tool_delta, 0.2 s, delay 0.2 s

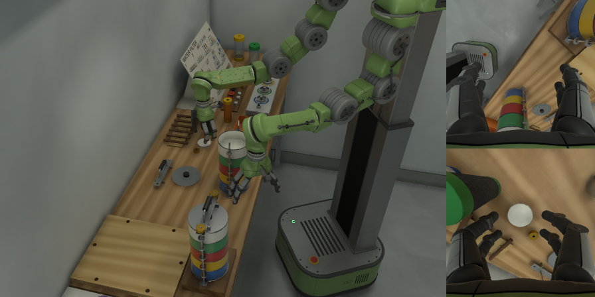R -89 1168 1527, -1 100 0, 51 0 -86, 71, tips 19 -44 147, 18 43 147, -18 43 147, -18 -43 147. L 94 1033 1044, 0 100 0, -94 0 -35, 126, tips 18 74 147, 18 -74 147, -18 -74 146, -18 74 147. Base. Camera 1224, 0 63 77, 100 1 0

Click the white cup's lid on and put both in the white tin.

R500499518500500500491t500505500i500495500m500495500r500505500 L500500500500500500500t500500500i500500500m500500500r500500500 B500500500
